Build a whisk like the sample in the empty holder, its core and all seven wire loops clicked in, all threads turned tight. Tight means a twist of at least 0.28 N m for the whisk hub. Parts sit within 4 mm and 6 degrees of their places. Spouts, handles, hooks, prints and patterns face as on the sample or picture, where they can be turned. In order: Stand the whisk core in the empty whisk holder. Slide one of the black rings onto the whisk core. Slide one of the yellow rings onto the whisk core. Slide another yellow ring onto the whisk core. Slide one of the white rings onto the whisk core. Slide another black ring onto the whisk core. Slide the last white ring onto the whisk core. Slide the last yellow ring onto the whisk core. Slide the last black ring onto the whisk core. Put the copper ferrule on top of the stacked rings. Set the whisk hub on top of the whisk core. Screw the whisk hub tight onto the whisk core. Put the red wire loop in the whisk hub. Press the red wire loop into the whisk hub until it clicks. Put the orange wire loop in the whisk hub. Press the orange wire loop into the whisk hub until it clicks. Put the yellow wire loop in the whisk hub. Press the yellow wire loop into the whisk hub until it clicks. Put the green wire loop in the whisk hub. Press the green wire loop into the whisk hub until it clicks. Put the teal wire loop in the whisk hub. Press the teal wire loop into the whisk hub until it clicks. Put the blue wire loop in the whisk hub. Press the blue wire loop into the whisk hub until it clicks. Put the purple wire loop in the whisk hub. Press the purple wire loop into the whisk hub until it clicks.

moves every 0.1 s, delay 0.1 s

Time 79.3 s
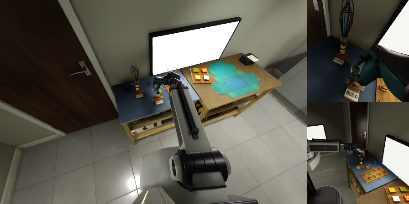C557 R507676406466593490472500596008t515526622i515565623m507532570r492528565l483531557e537628361

R512503507500503499500
Rt501509497i501491498
Rt501505499i501495499r500501498
Rm500500502r500501499l501500502
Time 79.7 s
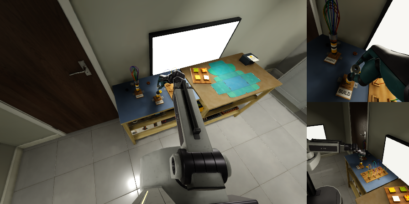C557 R510677407466594491474500597008t515526622i515566623m507532570r492528564l483531557e538629361

Rr499501500
Rm500500503l501500503
hold
hold
hold
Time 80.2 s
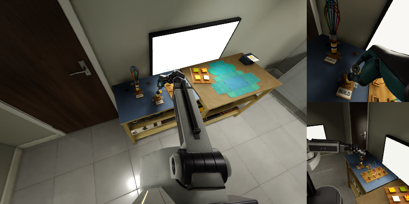C557 R510677407467594491474500597009t516525622i516566623m507532573r492529566l483531558e538629361

R500505502
R499510502501500500500
R499513502
R500516501
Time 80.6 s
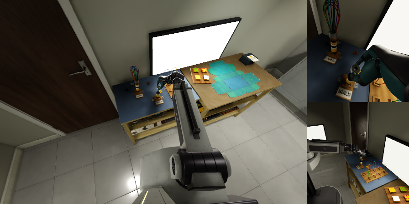C557 R509680408467594491474500597009t516525622i516566623m507532573r492529566l483531558e538632362

R500523501
R500530501
R501526501
R501518501
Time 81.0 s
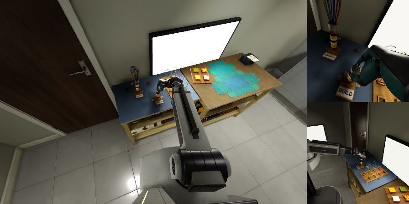C557 R509691408467594491474500597009t516525622i516566623m507532573r492529566l483531558e538641362

R500509500i500495499r500500499
R500503500
hold
hold
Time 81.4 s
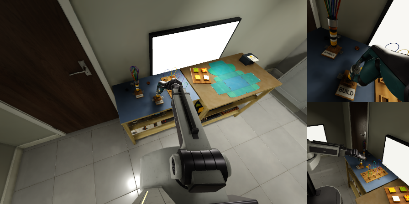C557 R509694408467594492474499597009t516525622i515566622m507532573r492529566l483530559e538643362

Rt500505499i500496500r500500499l500500501
Rt500502500i500499500r500500499
R501499501t500499500i500500499r499500500l501500500
Ri500501500r499500500l501500500
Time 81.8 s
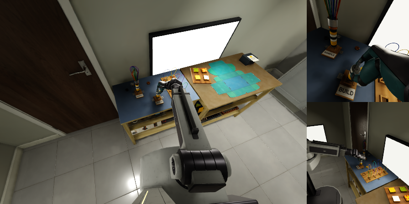C557 R509693408467594492474499597010t516524622i515567623m507532573r492529567l483530559e538642362

Rt500499500r500500499
Rt500499500i500501500r500500499
Rt500497500i500503500
Rt500494500i500508500m500501503r500500503l500500502
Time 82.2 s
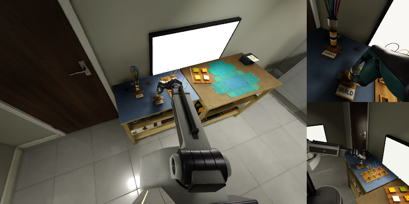C557 R509693408467594492474500597012t516523622i515568623m507532574r492529567l483530559e538642362

Rt500491500i500512500r499502505l500501506
Ri500510500m500500507r499501506l500500504
Ri500506500m500500507r499502505l500501508
Rm500501506r500501503l500501506
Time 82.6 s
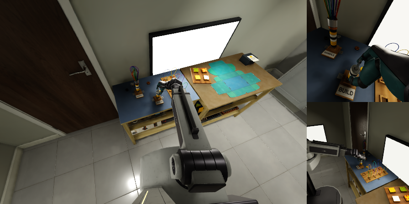C557 R509693408467594492474500597027t516514622i515580623m507533581r491530573l482530564e538642362

R501500501r500501503
R508495503500499498500i500501500m500501502r500500502
R516492507500496495500m500501502l500501502
R522498512502493492500r500500501l500501502
